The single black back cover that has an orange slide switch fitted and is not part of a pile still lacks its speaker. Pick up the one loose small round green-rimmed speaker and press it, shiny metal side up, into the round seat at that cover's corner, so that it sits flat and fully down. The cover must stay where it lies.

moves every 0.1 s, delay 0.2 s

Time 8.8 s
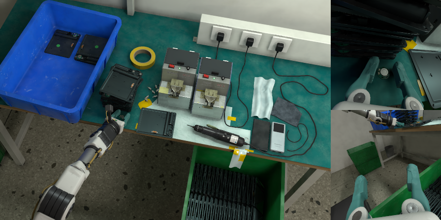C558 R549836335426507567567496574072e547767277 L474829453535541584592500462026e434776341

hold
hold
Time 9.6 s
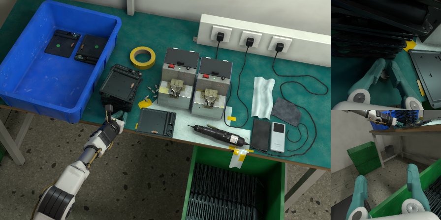C558 R549836335426507567567496574072e547767277 L474829453535541584592500462004e434776341

L496500490
L496500489
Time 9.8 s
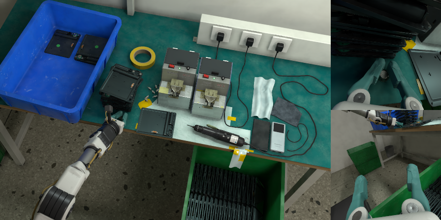C558 R549836335426507567567496574072e547767277 L474829452536540584592499461005e434776341

L495500489
L495500489
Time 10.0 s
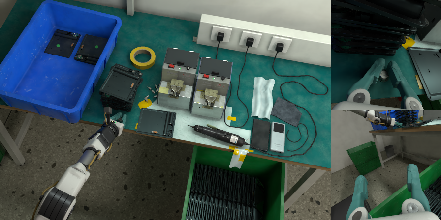C558 R549836334426507567567496574072e547767277 L473829450535540584592499461004e436773338

L494500489
L495500490
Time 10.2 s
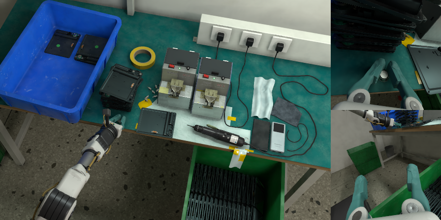C558 R549836335426507567567496574072e547767277 L472829448536540584592499461005e436772338

L496500491
L497500493
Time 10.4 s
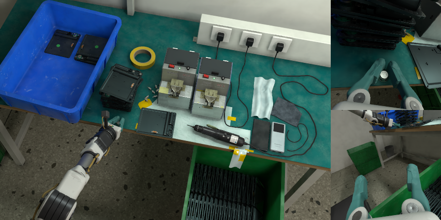C558 R549836334426507567567496574072e547767277 L471829446536540584592499461004e436771336

L498499496500500500510
L499496499
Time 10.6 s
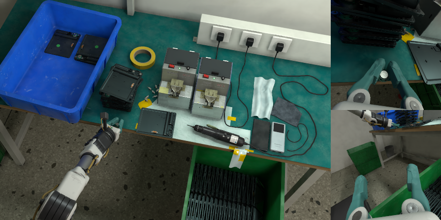C558 R549836334426507567567496574072e547767277 L471829445535540584592499462004e437770335

L499495499501503500525
L499496498504509501500e493499504
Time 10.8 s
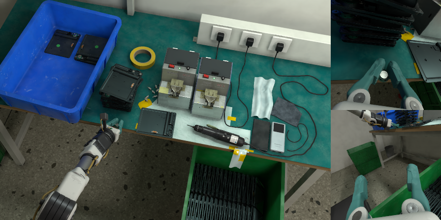C558 R549836335426507567567496574072e547767277 L470829444535540584592500461005e437769334

L499498497505514501500e489500506
L499499496506516502500
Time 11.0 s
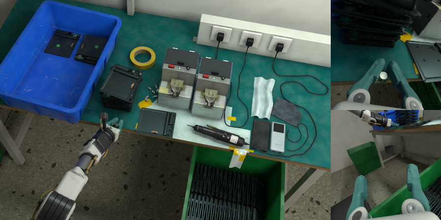C558 R549836335426507567567496574072e547767277 L470828444538539584591500459008e436768334

L500499496506517501500
L500499496506517501500
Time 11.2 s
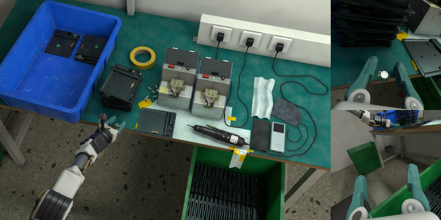C558 R549836335426507567567496574072e547767277 L470828444546536581586503449030e434768335

L499499496506517501500
L499498495506517501500
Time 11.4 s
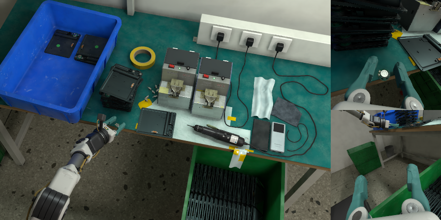C558 R549836334426507567567496574072e547767277 L470828443555534576579506440030e432769337

L499498495506517501500
L499499495506516501500e486509511
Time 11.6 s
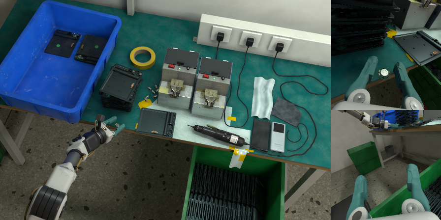C558 R549836335426507567567496574072e547767277 L471828442564531571572510431030e430770339

L499499496505513501500e486508510
L498499498503507500500
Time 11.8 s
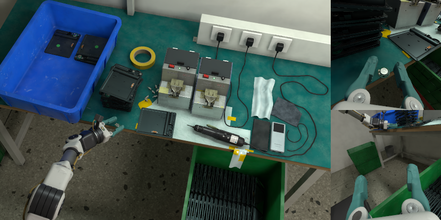C558 R549836334426507567567496574072e547767277 L471828441571529564563514423030e428771341

hold
hold
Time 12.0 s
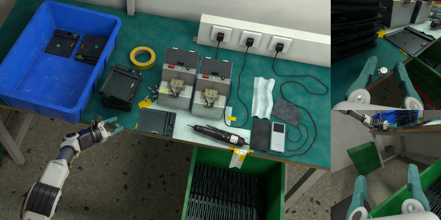C558 R549836335426507567567496574072e547767277 L470828441576527559557516419030e425773343

hold
hold
hold
